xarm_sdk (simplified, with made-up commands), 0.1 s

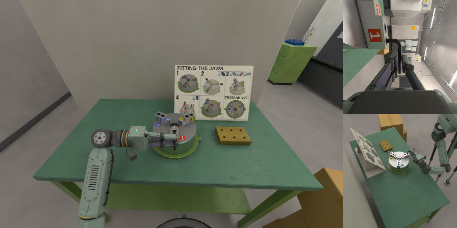R 545 93 158, 22 -98 0, 0 0 100, 8. Base. Camera 240 20 527, 76 18 -63, 23 -97 0
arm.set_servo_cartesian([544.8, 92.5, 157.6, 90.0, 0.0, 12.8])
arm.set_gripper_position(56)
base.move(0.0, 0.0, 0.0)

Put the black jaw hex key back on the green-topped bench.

arm.set_servo_cartesian([543.8, 92.3, 165.6, 90.0, 0.0, 12.8])
arm.set_gripper_position(1)
base.move(0.1, 0.1, 0.0)
